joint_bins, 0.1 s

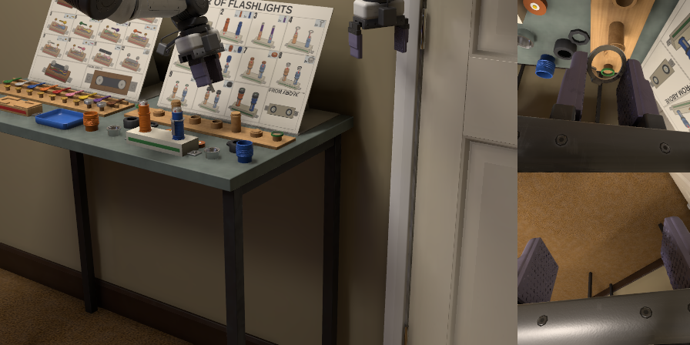R joints -48 3 0 132 0 -84 0, 103 -250 207, 0 -3 -100, 4 -100 3, 94. L joints 11 20 -53 90 41 -84 79, 289 74 126, -30 -18 -94, 52 -85 0, 29. Torso joints 761. Base. Camera -1505 541 609, 89 -29 -36, -31 -95 -1

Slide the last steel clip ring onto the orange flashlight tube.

128 128 128 128 128 128 128 255 127 143 126 143 130 133 109 3 128 128 128 128
